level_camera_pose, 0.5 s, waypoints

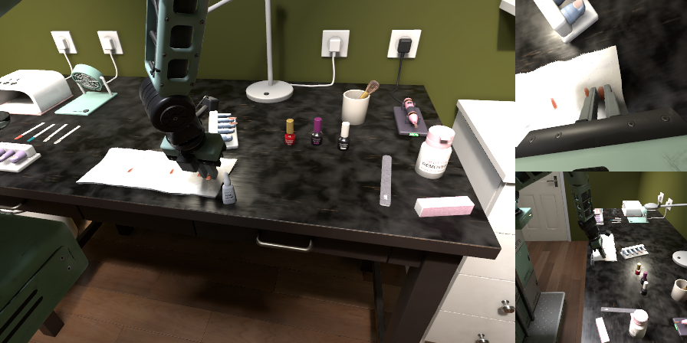R -130 410 561, 11 92 38, 96 0 -29, 13. Camera 428, -3 59 80, 100 6 0
R468603390511592538596500471013

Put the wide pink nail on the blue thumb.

R468596392515592537592500462011
